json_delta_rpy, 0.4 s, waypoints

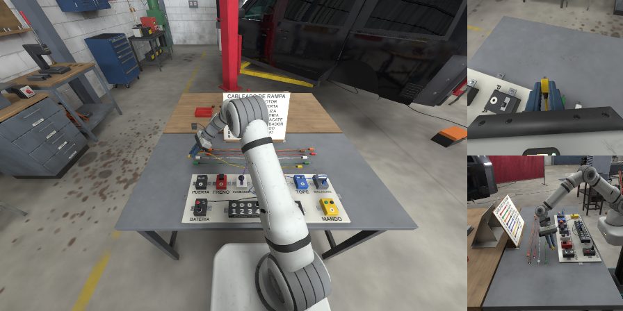R 589 369 971, -28 65 -71, 92 40 0, 13. Base. Head 0 46. Camera 4 150 1561, 70 0 -72, 0 -100 0

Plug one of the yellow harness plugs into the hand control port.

{"arm": {"position": {"x": -28.0, "y": -93.1, "z": 70.9}, "rotation": {"roll": -14.8, "pitch": -5.7, "yaw": 29.8}, "grip": 0.00}}
